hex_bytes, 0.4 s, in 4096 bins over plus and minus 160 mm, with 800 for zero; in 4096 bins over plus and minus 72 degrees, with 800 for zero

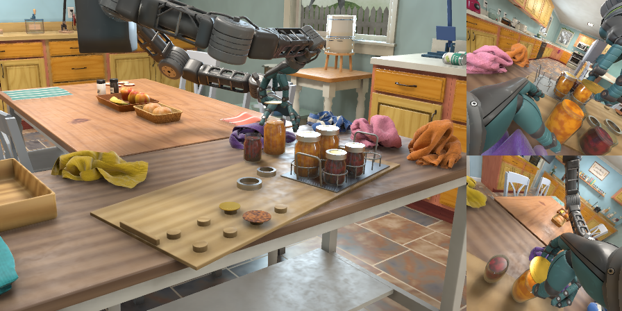R 132 309 1571, -3 100 2, -71 -3 70, 59, tips 15 10 124, 24 84 125, 6 84 126, -10 40 65. L 156 401 1653, -21 55 -81, -97 1 25, 96, tips 15 9 124, 21 -102 125, 4 -102 126, -12 -103 122. Base. Camera 496, 0 30 95, 100 -1 0

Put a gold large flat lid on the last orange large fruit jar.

77B82F83480080080069F800800800800800800800800800800800800800800800800800800023800800800800800800800800800800800800800800800
